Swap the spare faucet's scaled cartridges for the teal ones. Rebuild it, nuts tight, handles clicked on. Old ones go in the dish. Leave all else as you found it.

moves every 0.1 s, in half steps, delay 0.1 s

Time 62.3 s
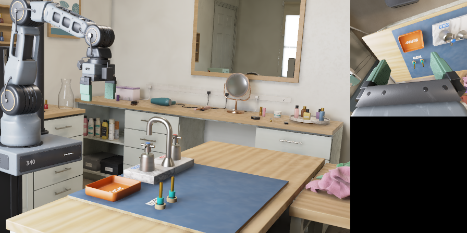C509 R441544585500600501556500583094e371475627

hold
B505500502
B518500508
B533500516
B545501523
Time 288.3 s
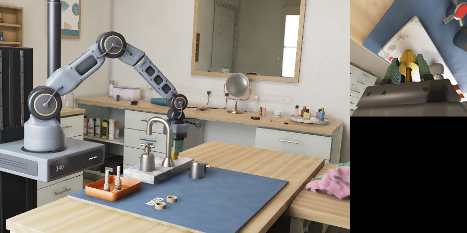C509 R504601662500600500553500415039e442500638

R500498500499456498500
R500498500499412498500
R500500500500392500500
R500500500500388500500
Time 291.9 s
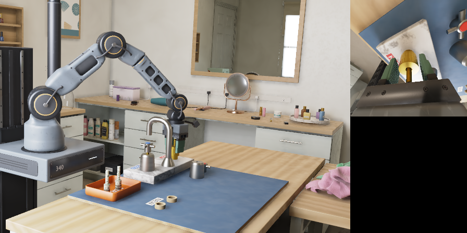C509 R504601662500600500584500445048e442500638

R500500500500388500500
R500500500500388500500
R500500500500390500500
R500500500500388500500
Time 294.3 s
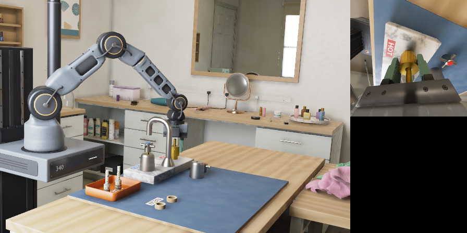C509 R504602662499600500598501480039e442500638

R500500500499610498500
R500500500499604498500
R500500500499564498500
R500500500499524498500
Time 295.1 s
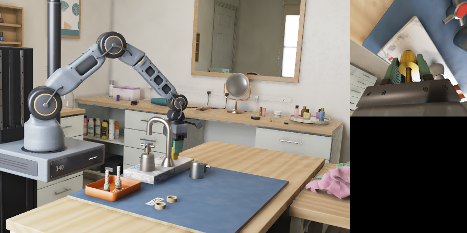C509 R504602662500600500552500415039e442500638

R500498500499454498500
R500498500499412498500
R500500500500392500500
R500502500500390500500
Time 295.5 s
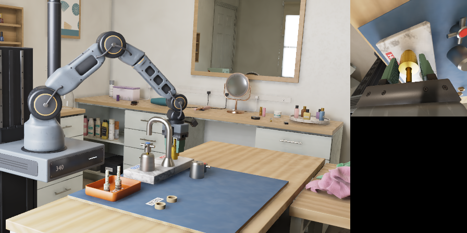C509 R504601662500600500589500454047e442500638

R502500499500390500500
R500498500500390500500
R500500500498388501500
R500500500499388498500
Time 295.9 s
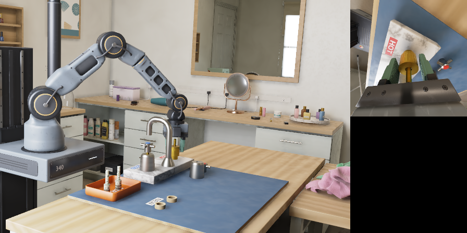C509 R504601662500600500594500535047e442500638

R500500500500390500500
R499500498500390500500
R499500498498388501500
R500500500498388501500
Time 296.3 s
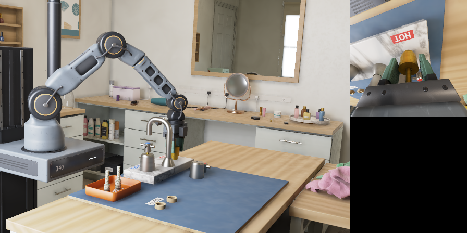C509 R504602662500600500538500593047e442500638

R500500500500388500500
R500500500500396500460
R500498500500432500460
R500500500500480500460
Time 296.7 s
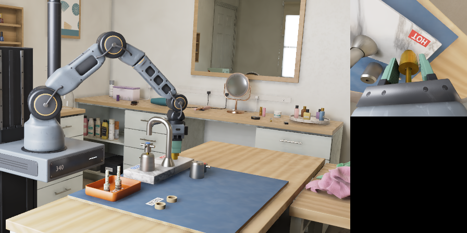C509 R504601662500600500469500595047e442500638

R500500500500542500500
R500500500500588500500
R500500500500608500500
R500500500500612500460
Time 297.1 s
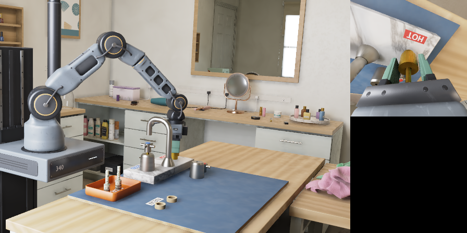C509 R504601662500600500521500598039e442500638

R500500500502612499490
R500500500502610499490
R500500500500610500490
R500500500500610500500
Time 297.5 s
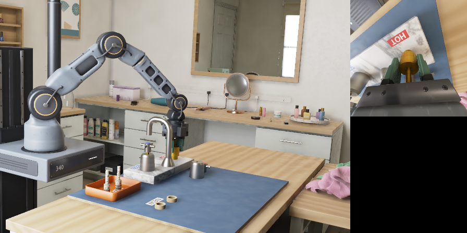C509 R504602662500600500586500551039e442500638

R500500500502612499500
R500500500502612499500
R500500500500614500500
R500500500500612500500
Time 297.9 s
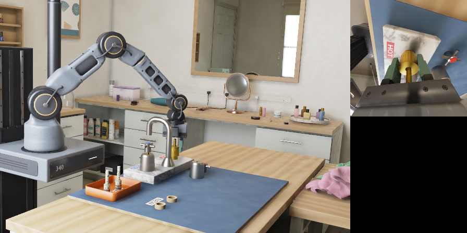C509 R504602662500600500595500469038e442500638

R500500500500610500500
R500500500500604500510
R500500500500568500509
R500500500500516500500
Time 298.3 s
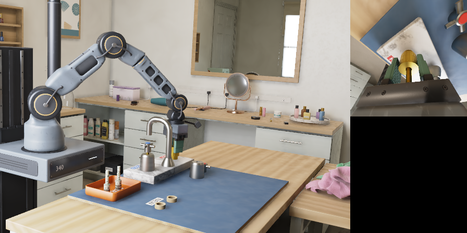C509 R504602662500600500554500416038e442500638

R500500500500458500500
R500500500500412500500
R500500500500392500500
R500500500500390500500
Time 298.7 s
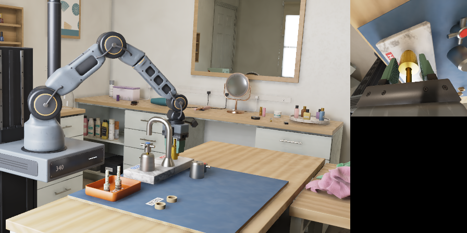C509 R504602662500600500589500454047e442500638

R500500500500388500500
R500500500500388500500
R500500500500390500500
R499500498500388500500
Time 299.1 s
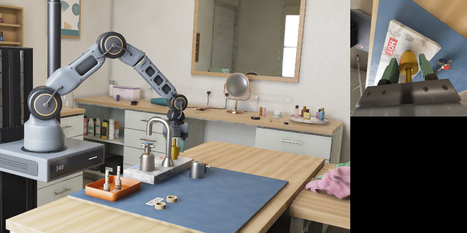C509 R504602662500600500594500534047e442500638

R499500498500388500500
R500500500500390500500
R500500500500388500500
R500500500498388501500
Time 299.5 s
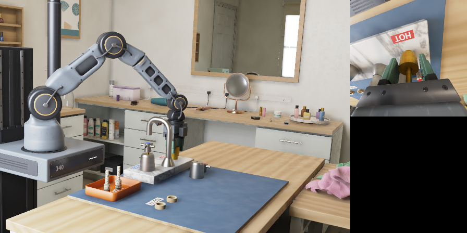C509 R504602662500600500537500593047e442500638

R500500500498388501500
R500500500500396500460
R500498500500436500460
R500498500500482500460
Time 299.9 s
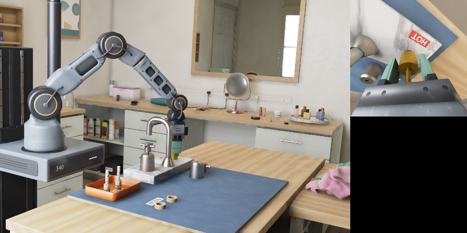C509 R504602662500600500469500595047e442500638

R500500500500542500500
R500500500500588500460
R500500500500606500500
R500500500502610499500
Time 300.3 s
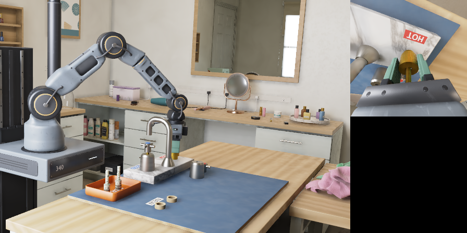C509 R504602662499600500521500598039e442500638

R500500500502612499500
R500500500501612498500
R500500500501612498500
R500500500502612499500
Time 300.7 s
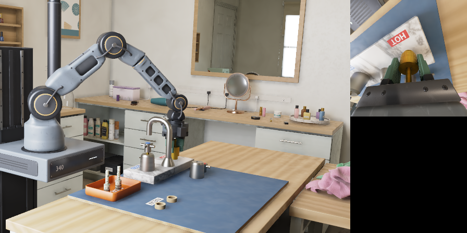C509 R504602662500600500586501551039e442500638

R500500500502612499500
R500500500501612498500
R500500500501612498500
R500500500501612498500
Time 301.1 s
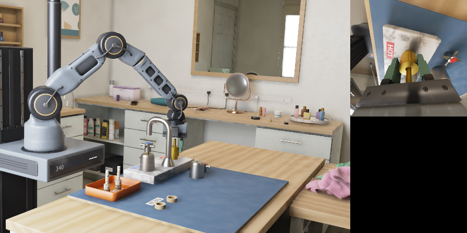C509 R504602662499600500595501470039e442500638

R500500500499612498500
R500500500499604498500
R500500500499566498500
R500500500499524498500
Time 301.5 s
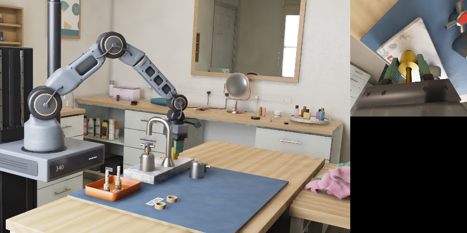C509 R504602662500600500554500416039e442500638

hold
hold
R500500500500500500510
R500500500500494500508
R500500500499456498500
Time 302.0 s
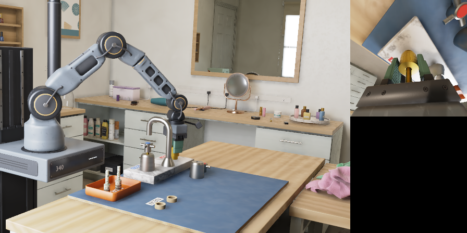C509 R504602662500600500554500416039e442500638

R500500500500412500500
R500500500498390501500
R500500500498388501500
R500500500500388500500
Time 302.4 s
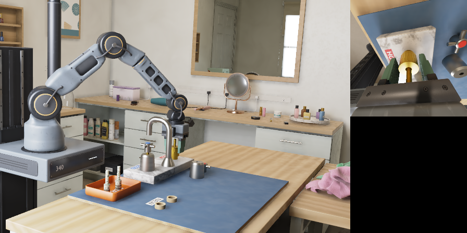C509 R504602662500600500596500473047e442500639

R500500500500388500500
R501500498500388500500
R500500500500388500500
R500500500500390500500
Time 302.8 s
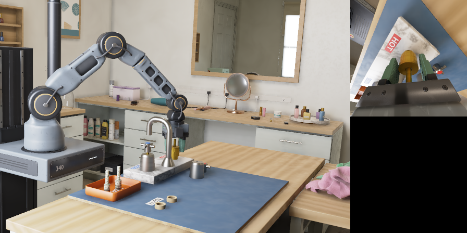C509 R504602662500600500585500553047e442500638

R500500500500388500500
R500500500500390500500
R500500500498390501500
R500500500498388501500
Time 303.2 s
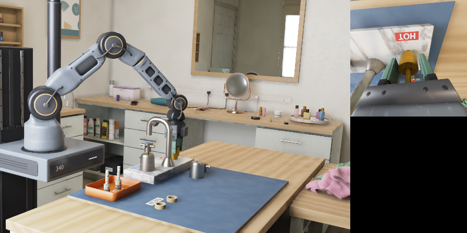C509 R504602662500600500518500598047e442500639

R500500500500394500460
R499500498500436500460
R499498498500484500460
R500500500500542500500
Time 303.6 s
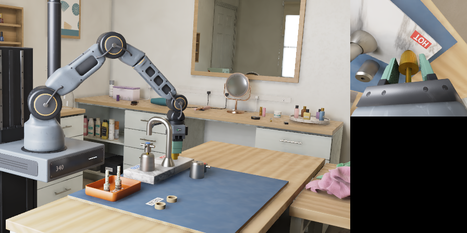C509 R504602662500600500470500595047e442500638

R500500500500588500500
R500500500500608500460
R500500500500610500500
R500500500502610499500
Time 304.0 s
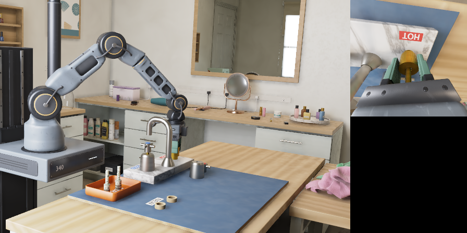C509 R504602662500600500540500592039e442500639

R500500500502612499500
R500500500502612499500
R500500500502612499500
R500500500502614499500
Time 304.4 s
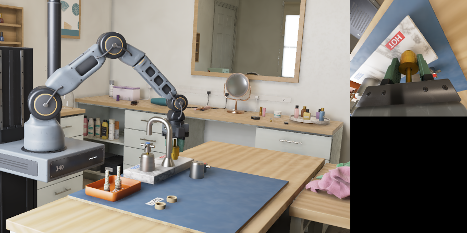C509 R504602662499600500595501532039e442500638

R500500500501612498500
R500500500499610498500
R500500500499604498510
R500500500499568498508
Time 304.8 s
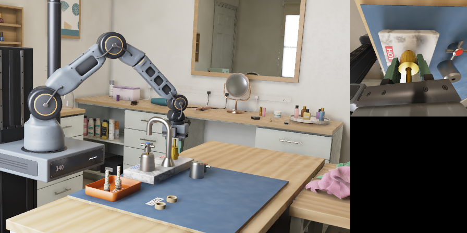C509 R504602662499600500588501452039e442500638

R500500500499516498500
R500500500499458498500
R500500500500412500500
R500500500500392500500
